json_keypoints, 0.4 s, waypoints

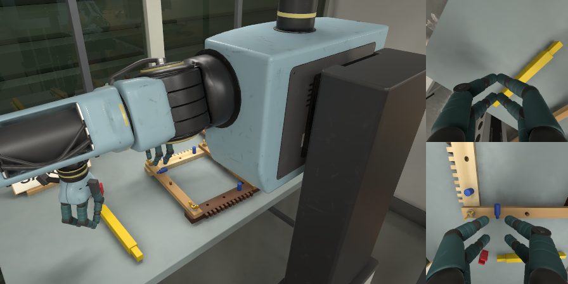R 477 45 96, 1 11 -99, -100 8 0, 25, tips 19 -20 131, 19 20 131, -19 21 131, -19 -20 131. L 335 326 107, 0 -1 -100, 64 -77 1, 0, tips 19 6 131, 19 -7 131, -19 -7 130, -19 6 130. Base. Camera -270 458 641, 65 -56 -50, -65 -76 1
{"right": {"points": [475.8, 31.9, 215.4, 499.3, 43.3, 96.2, 454.8, 46.7, 96.1], "thumb": [18.5, -20.4, 130.7], "index": [18.6, 20.5, 131.1], "middle": [-18.6, 21.0, 131.0], "ring": [-18.6, -20.5, 131.2]}, "left": {"points": [334.7, 326.4, 226.6, 341.4, 317.9, 106.7, 328.7, 333.3, 106.5], "thumb": [19.0, 6.3, 130.6], "index": [18.6, -6.8, 130.6], "middle": [-18.6, -6.7, 130.4], "ring": [-18.6, 6.4, 130.4]}, "base": [0.0, 0.0, 0.000]}

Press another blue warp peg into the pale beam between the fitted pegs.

{"right": {"points": [469.0, -34.7, 207.9, 496.2, 30.1, 108.1, 451.8, 33.4, 108.1], "index": [18.6, 20.3, 131.2], "middle": [-18.6, 21.1, 130.9], "ring": [-18.6, -20.8, 131.3]}, "left": {"points": [334.5, 325.0, 227.1, 341.2, 316.7, 107.2, 328.5, 332.1, 107.0], "thumb": [19.0, 4.2, 129.4], "index": [18.6, -3.2, 129.2], "middle": [-18.6, -3.6, 128.9], "ring": [-18.6, 3.3, 129.0]}, "base": [0.0, 0.1, 0.000]}
